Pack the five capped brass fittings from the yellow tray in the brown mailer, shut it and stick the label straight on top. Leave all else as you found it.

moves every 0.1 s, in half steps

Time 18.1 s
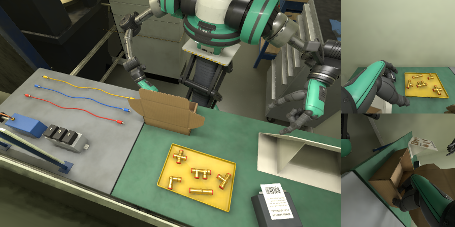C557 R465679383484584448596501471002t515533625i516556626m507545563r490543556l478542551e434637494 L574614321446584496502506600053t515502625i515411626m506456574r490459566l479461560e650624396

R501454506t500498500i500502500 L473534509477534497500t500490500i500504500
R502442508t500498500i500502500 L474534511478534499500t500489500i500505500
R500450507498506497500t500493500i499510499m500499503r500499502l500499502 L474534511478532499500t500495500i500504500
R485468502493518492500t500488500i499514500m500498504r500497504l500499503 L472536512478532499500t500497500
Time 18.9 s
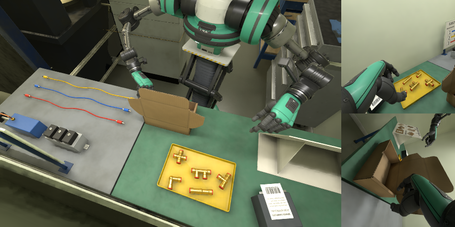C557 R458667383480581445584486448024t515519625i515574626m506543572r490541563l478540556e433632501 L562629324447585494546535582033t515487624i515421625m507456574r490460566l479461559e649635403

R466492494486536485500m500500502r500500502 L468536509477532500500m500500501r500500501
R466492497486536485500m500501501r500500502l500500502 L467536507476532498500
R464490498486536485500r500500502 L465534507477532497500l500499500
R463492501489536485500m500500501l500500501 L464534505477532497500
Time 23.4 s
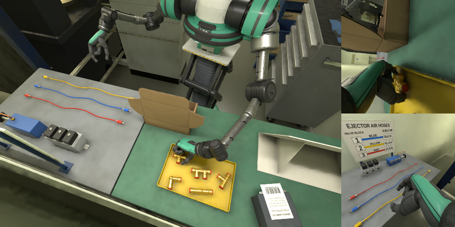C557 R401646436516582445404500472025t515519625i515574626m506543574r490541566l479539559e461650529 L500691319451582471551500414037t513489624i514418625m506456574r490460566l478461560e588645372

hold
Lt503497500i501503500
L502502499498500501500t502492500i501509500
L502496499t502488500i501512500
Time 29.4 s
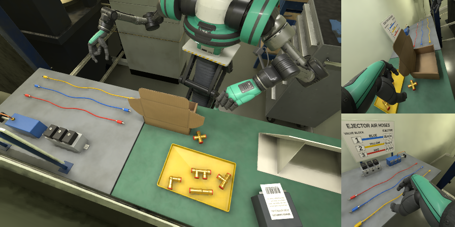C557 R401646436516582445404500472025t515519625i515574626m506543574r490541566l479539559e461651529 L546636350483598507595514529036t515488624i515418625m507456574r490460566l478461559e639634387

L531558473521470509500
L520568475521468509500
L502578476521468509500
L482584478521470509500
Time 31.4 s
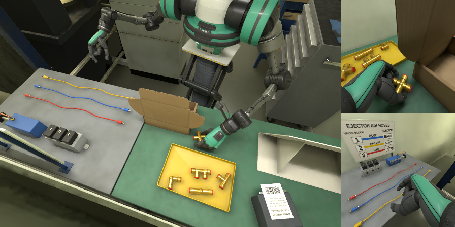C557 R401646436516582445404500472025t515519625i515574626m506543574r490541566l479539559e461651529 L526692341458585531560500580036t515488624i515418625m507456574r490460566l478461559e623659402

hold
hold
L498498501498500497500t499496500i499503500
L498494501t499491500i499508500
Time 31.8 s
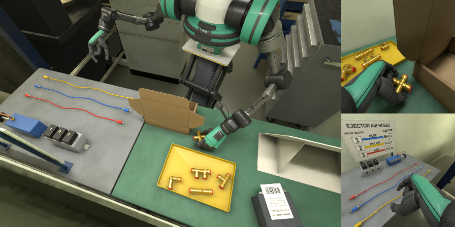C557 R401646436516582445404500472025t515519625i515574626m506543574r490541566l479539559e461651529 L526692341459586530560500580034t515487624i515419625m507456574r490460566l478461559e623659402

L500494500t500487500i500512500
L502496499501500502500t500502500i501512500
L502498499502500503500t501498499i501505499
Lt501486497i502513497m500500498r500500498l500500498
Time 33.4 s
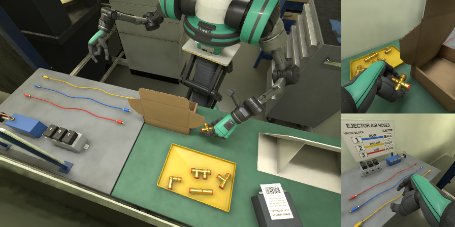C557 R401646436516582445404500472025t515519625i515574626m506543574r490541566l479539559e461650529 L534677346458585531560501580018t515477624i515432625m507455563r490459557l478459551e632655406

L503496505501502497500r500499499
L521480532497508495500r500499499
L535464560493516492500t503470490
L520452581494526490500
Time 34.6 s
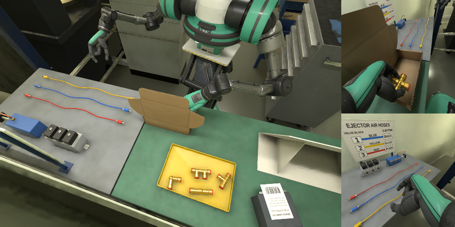C557 R401646436516582445404500472025t515519625i515574626m506543574r490541566l479539559e461650529 L509669376487593534593499538018t515476624i515432625m507455563r490458556l478458551e616655389

L450578513491522501500
L476594507494512501500
L492592502
L498572501498500501500
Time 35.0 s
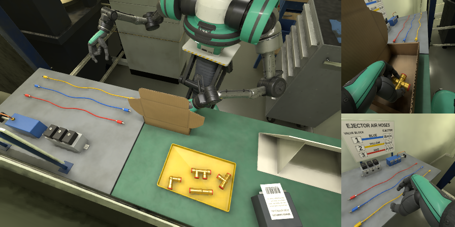C557 R401646436516582445404500472025t515519625i515574626m506543574r490541566l479539559e461650529 L504687377490594532595500530018t515476624i515432625m507455563r490458556l478458551e612658391

L500548500
L500524500
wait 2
L501508502t501477493i503523492
Lt500492498i501508498
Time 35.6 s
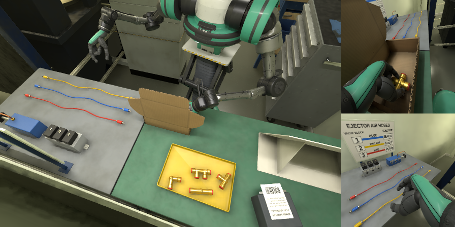C557 R401646436516582445404500472025t515519625i515574626m506543574r490541566l479539559e461650529 L504691377489594532595501530018t515477624i515432625m507455563r490458556l478458551e612659393

Lt500501500i501500500
Lt500501500i500499500
Lt500501500i500498500
Lt500502500i500498500
Lt500506500i500495500m500500502r500501501l500501501
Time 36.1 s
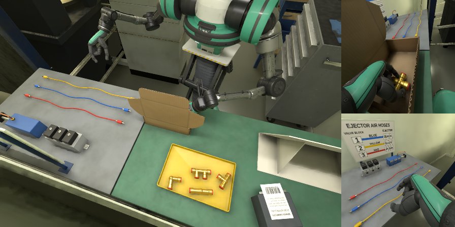C557 R401646436516582445404500472025t515519625i515574626m506543574r490541566l479539559e461650529 L504691377489594531595501530022t516479624i515429625m507455563r490458556l478458551e612659393

Lt500507500i500492500m500501506r500503503l501502503
Lt499507501m500502507r500501506l501502505
Lt499506501i500498501m500501507r500501505
L501496502m500500506
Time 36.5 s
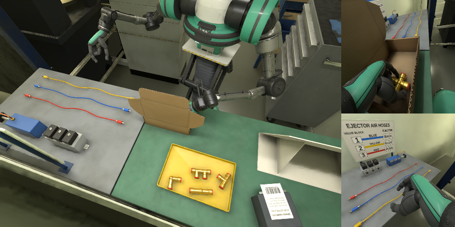C557 R401646436516582445404500472025t515519625i515574626m506543574r490541566l479539559e461650529 L504691377489594531595501530029t516483624i515422625m507457570r490460562l479461556e612659393

L501466502i500501500r500500502l500500502
L502430499t499501500r500500502
L509404495499496503500t500498500r500500502l500500502
L518400492501490506500t500497500r500500502l500500502
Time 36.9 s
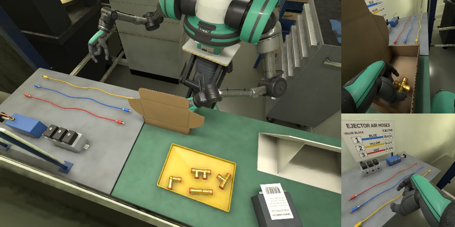C557 R401646436516582445404500472025t515519625i515574626m506543574r490541566l479539559e461650529 L505680377489594531595501531032t515486625i515423625m507456574r490460564l479461558e612657390

L544410484505484516500r500500502
L570426473505480525500
L590446464505478529500e610470554
L598460457505478529500e604470571
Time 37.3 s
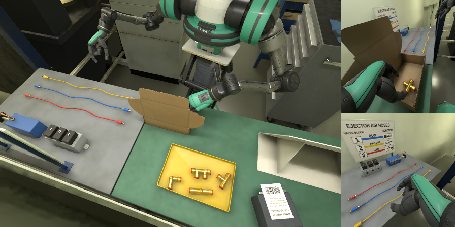C557 R401646436516582445404500472025t515519625i515574626m506543574r490541566l479539559e461650529 L516664372471590531589514544030t515484625i515423625m507456574r490460566l478461559e627652395

L600472449507476524500e586476580
L593480441509474516500
L578490427511472507500
L563500413512470497500
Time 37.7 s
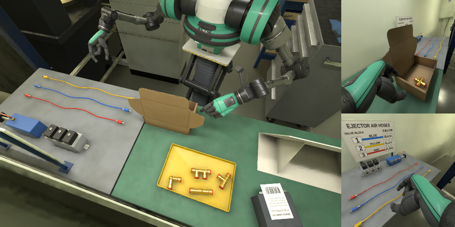C557 R401646436516582445404500472025t515519625i515574626m506543574r490541566l479539559e461650529 L534659361454584529577522560030t515484625i515423625m507456574r490460566l478461559e640649408

L539508401511468491500
L519514394512468488500
L501520391510468489500
L490520392508470491500
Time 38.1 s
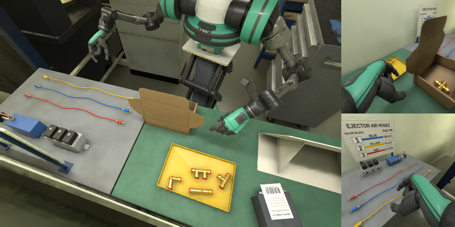C557 R401646436516582445404500472025t515519625i515574626m506543574r490541566l479539559e461650529 L539661340453585526563512576030t515484625i515423625m507456574r490460566l478461559e638646400

L482522394507470492500
L481522395506470494500
L476524396504470495500
L475526397502470496500
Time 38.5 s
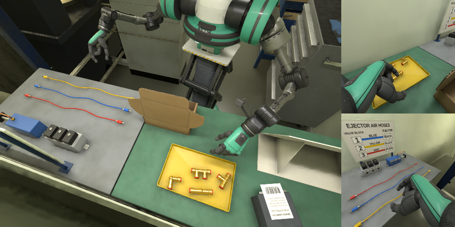C557 R401646436516582445404500472025t515519625i515574626m506543574r490541566l479539559e461650529 L536665318452585521547505588030t515484625i515423625m507456574r490460566l478461559e629646388

L473528398502472496500
L471530399503472498500
L469534400503472498500
L470540402502472499500
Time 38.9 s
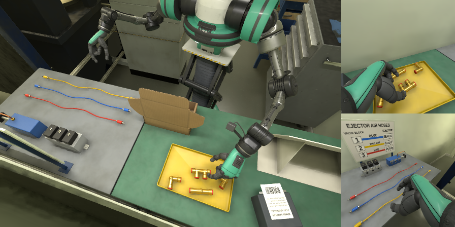C557 R401646436516582445404500472025t515519625i515574626m506543574r490541566l479539559e461650529 L530671297450585514530501596030t515484625i515423625m507456574r490460566l478461559e614648379

L474550411502472499500
L476556426502474499500
L484540456499484498500
L493518483
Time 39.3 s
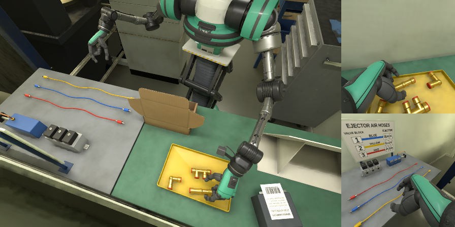C557 R401646436516582445404500472025t515519625i515574626m506543574r490541566l479539559e461650529 L526680282448585508514499599030t515484625i515423625m507456574r490460566l478461559e600647374

L499504498
hold
L497504499500498500500t500497500i500502500
L491524492t500495500i500505500
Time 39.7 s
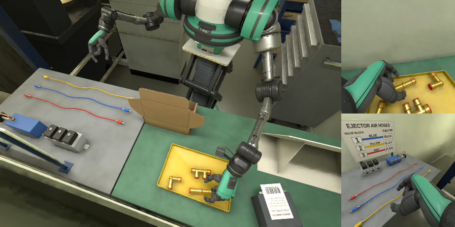C557 R401646436516582445404500472025t515519625i515574626m506543574r490541566l479539559e461650529 L526680282449585507513500599029t515484625i515423625m507456574r490460566l478461559e599647374

L485546486t500495500
L482558489t500496499
L485554497t501487497i502512498m500500498r500499498l501500499
L490534503t500497499i500502500m499500500r500499500l501500500
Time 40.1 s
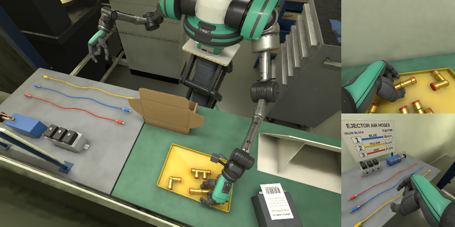C557 R401646436516582445404500472025t515519625i515574626m506543574r490541566l479539559e461650529 L522690280448585507513500599016t515476624i516434624m507456573r490460565l479461559e594647374

Lt499502500i499494501r500500501l500500501
Lt499507502i498489502m500500502
L499510498t498507502i498489502m500500501
Lt498503501i498496501
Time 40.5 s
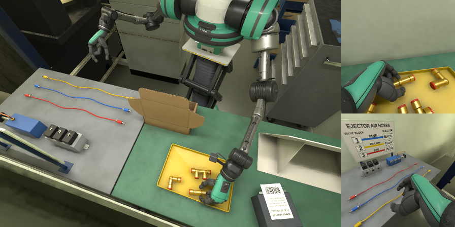C557 R401646436516582445404500472025t515519625i515574626m506543574r490541566l479539559e461650529 L522691280448585506513501599015t517475624i516435625m506457574r490460566l478461560e593648374

L499502494500500496500t498495501i499503501
L499494491500500493500t498489500i500508501
L499494491501500497500t499492500i500502500
L500498496502500503500t500487496i502511496m500500499r500500498l501500499
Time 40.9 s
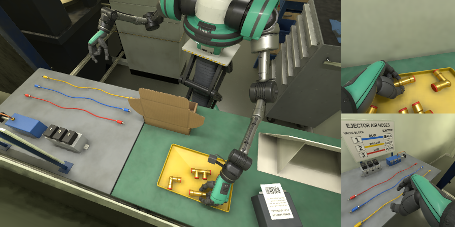C557 R401646436516582445404500472025t515519625i515574626m506543574r490541566l479539559e461651529 L522690278450586506513500599009t515471625i515438626m506457574r490460566l478461560e592647373

L500500500500500504500t503479492i504521491m500500497r500500497l501500497
Lt503474489i504524489
Lt503482494i503517494m500500497r500500497l501500497
L500496500t502488496i498513495m500500497r500500497l501500497
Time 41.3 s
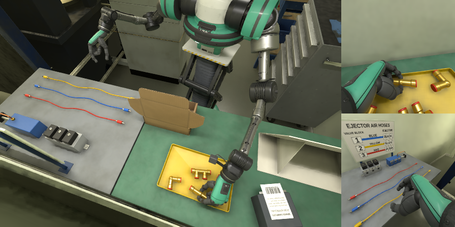C557 R401646436516582445404500472025t515519625i515574626m506543574r490541566l479539559e461650529 L522690279449586506513500599006t513468623i522439626m506456571r490460563l479461556e592647374

L500490500t506489497i493514494m500500497r500500497
L503480501i499514495m500500497r500500497l500500498
L504460500t505486496i501513496m500500497r500500497l500500498
L509444499
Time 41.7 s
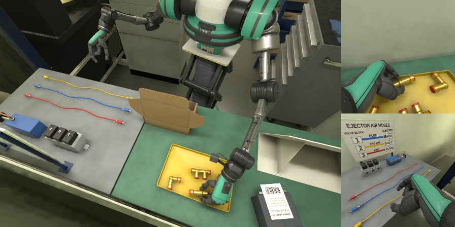C557 R401646436516582445404500472025t515519625i515574626m506543574r490541566l479539559e461650529 L522685279449586506513500599008t517470624i515439625m506456567r491460559l479461553e594647373

L512432497t502484495i502514495m500500497r500499498l500499498
L513432499t501481494i503517493m500500497
L509454499t502478492i504521491
Lt502475491i504523490m500499498r499499499l500499499
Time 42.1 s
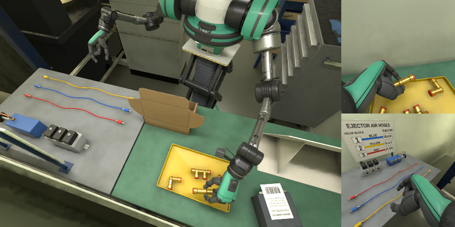C557 R401646436516582445404500472025t515519625i515574626m506543574r490541566l479539559e461650529 L525674278449586506513500599007t517470624i516439625m506456564r491459557l479460552e597644372

L500498500t502472489i505526488
Lt503469487i506529486r499499499l500499499
L501496506500502500500r500499499
L518490538495514499500r500498499
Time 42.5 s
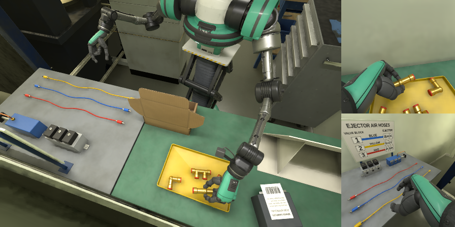C557 R401646436516582445404500472025t515519625i515574626m506543574r490541566l479539559e461650529 L525674279449586507514500599007t517469624i516439625m506455563r490458556l478458551e597644372

L535486577488524495500
L546482598486530492500
L545480606488534491500
L543480605491534492500
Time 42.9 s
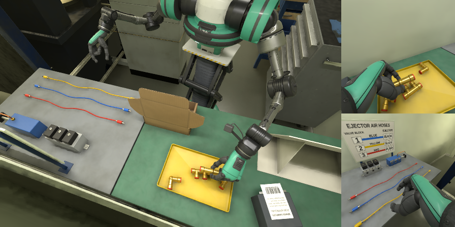C557 R401646436516582445404500472025t515519625i515574626m506543574r490541566l479539559e461650529 L533671299456589508534508594007t518469624i516439625m506455563r490457556l478458551e615648380

L538484605492530491500
L535484604495528491500e587472537
L534484605498526489500e578466535
L532482606503524489500t502470487
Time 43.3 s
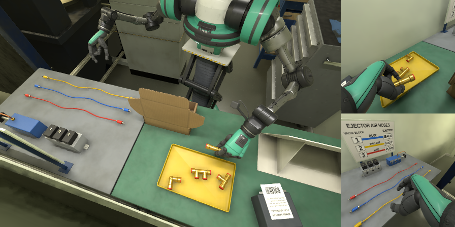C557 R401646436516582445404500472025t515519625i515574626m506543574r490541566l479539559e461651529 L540668320464592512551509585007t518469624i516439625m506455563r490457556l478458551e632644389

L526484608507520489500
L517486608513516490500
L508486609517512490500
L491488607523508491500
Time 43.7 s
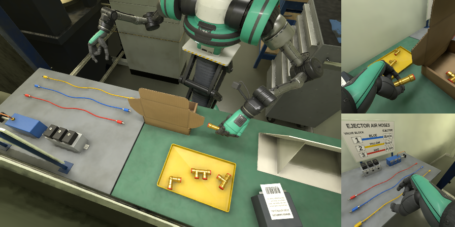C557 R401646436516582445404500472025t515519625i515574626m506543574r490541566l479539559e461650529 L544666342472593523560498580007t517469624i516439625m506455563r490457556l478458551e642639395

L473490604525502492500
L449494595526500497500
L432494581523500500500
L417496572519504505500
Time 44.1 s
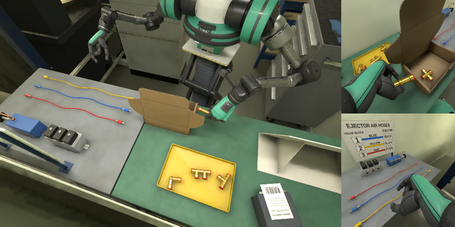C557 R401646436516582445404500472025t515519625i515574626m506543574r490541566l479539559e461650529 L533664361473589538560484579007t517469624i516439625m506455563r490457556l478458551e639640393

L409496562511508507500
L403498556506512510500t501470487
L400500551500514512500
L398506548496516514500
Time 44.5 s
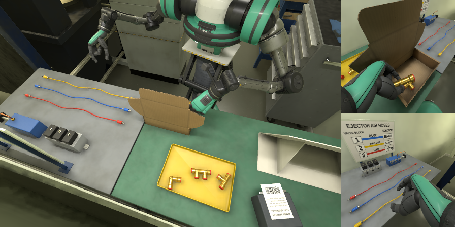C557 R401646436516582445404500472025t515519625i515574626m506543574r490541566l479539559e461650529 L513665373471586543567486573007t516469624i515439625m506455563r490457556l478458551e624649387

L399508545495516515500
L399516541492518514500
L401526537489518513500
L419550528490516511500
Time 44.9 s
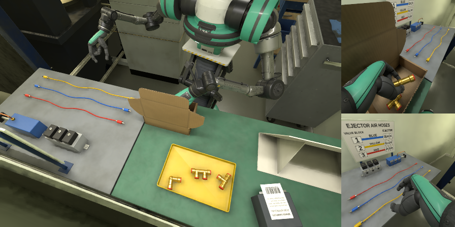C557 R401646436516582445404500472025t515519625i515574626m506543574r490541566l479539559e461650529 L492669381470585542577496564007t516469624i515439625m506455563r490457556l478458551e607657387

L444574519493514508500
L473592509497508506500
L492594502498502504500
L502576499
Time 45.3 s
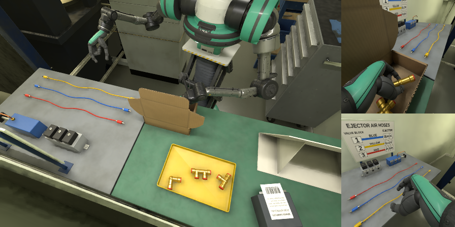C557 R401646436516582445404500472025t515519625i515574626m506543574r490541566l479539559e461650529 L487687382470586542580500559007t516469624i515439625m506455563r490457556l478458551e604661391

L502552499
L502526499
hold
hold
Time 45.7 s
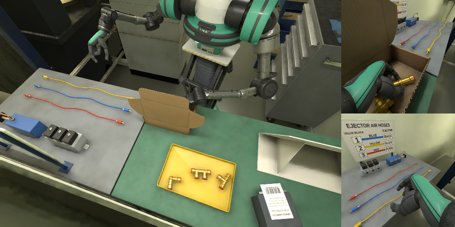C557 R401646436516582445404500472025t515519625i515574626m506543574r490541566l479539559e461650529 L487691382469586541580500560007t516469624i515439625m506455563r490457556l478458551e604662393

hold
hold
L502504499
L500508500
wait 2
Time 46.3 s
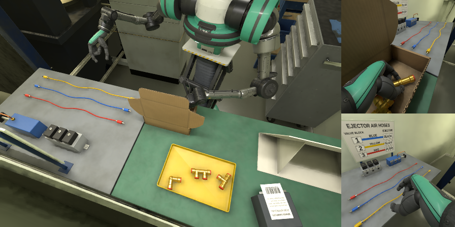C557 R401646436516582445404500472025t515519625i515574626m506543574r490541566l479539559e461650529 L487691382469586541580501560007t516469624i516439625m506455563r490457556l478458551e605662393

hold
L500508500t501477491i504523490
Lt500492498i501508498
Lt500501500i499500500
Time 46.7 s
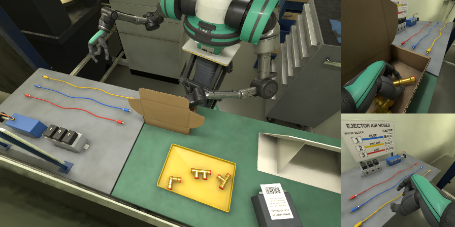C557 R401646436516582445404500472025t515519625i515574626m506543574r490541566l479539559e461650529 L487692382469586541580500560008t516470624i518438625m506455563r490457556l478458551e605662393

Li497499500
Lt500502500i499499499
Lt500502500i499498499
Lt500506500i499494500m500500502r500501501l500501501
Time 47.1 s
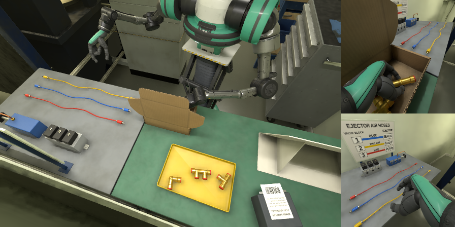C557 R401646436516582445404500472025t515519625i515574626m506543574r490541566l479539559e461650529 L487692382469586541580501560010t516471623i516436624m506455563r490457556l478458551e604662393

Lt499507501i499493501m500501506r500500503
Lt499508501i499492501m500501504r500501504l500502505
Lt498507501i499491501m500501507r500503505
L502502499t497506501i498491501r500502506
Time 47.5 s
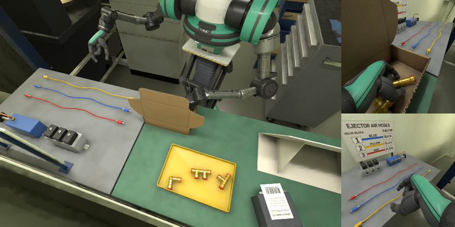C557 R401646436516582445404500472025t515519625i515574626m506543574r490541566l479539559e461650529 L487692382468586541580501560017t517476624i516431625m506457570r490460561l478461555e604662393

L502470499m500500505l501501503
L502434499499500498500t498502501i499497501m500500503r500500504l501500504
L512406497495502499500t500493499i501506499r500500502l501500503
L529402495490506494500t501486497i502514497m500500498r500500499l500499499
